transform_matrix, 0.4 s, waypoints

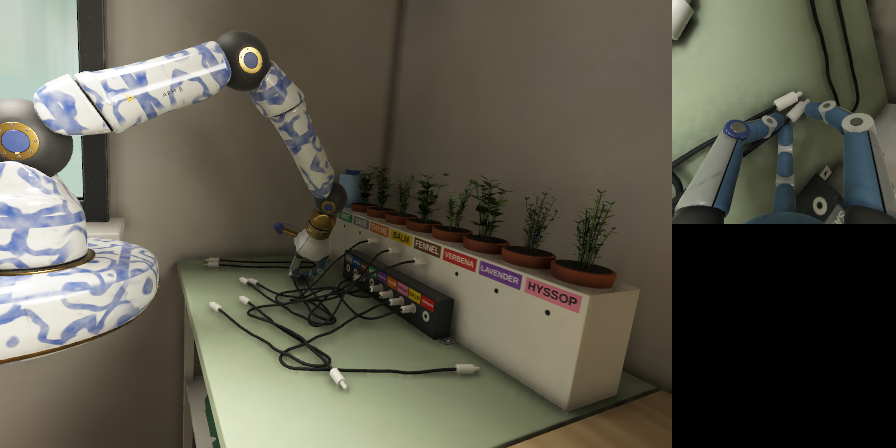R 570 217 19, -1 53 -85, 89 39 23, 20, tips 0 -8 146, 31 18 147, -7 6 146. Base. Camera 214 -677 321, 44 88 -17, 90 -43 8
matrix: -0.452 0.892 -0.011 0.570 0.752 0.387 0.534 0.217 0.480 0.233 -0.845 0.019; gripper: 0.020; thumb: 0.000 -0.008 0.146; index: 0.031 0.018 0.147; middle: -0.007 0.006 0.146
base: 0.000 0.000 0.000

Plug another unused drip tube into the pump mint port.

matrix: -0.237 0.955 0.177 0.580 0.718 0.050 0.694 0.175 0.654 0.291 -0.698 0.107; gripper: 0.004; thumb: 0.000 -0.004 0.144; index: 0.030 0.017 0.147; middle: -0.002 0.001 0.142
base: 0.000 0.000 -0.001
